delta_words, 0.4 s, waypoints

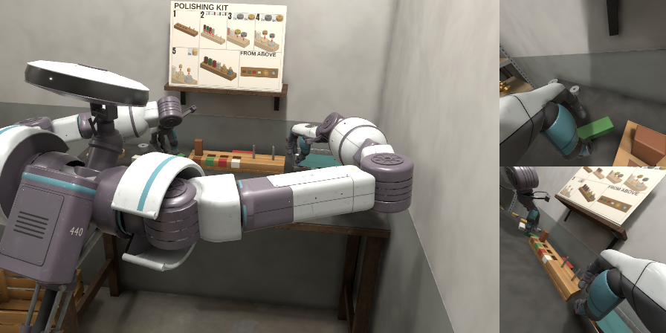R 181 673 1544, -18 93 33, -44 -38 82, 25, tips 21 35 153, 30 80 155, 5 81 154. L -294 732 1669, 16 97 17, 72 0 -69, 48, tips 21 -23 153, 30 -92 154, 5 -92 154. Base. Camera 1582, 1 43 91, 100 -3 0

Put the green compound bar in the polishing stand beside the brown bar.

R right 0t500500500m501501500 L left 2 down 24 away 1 cw 2 open 1t500500500 B500500500
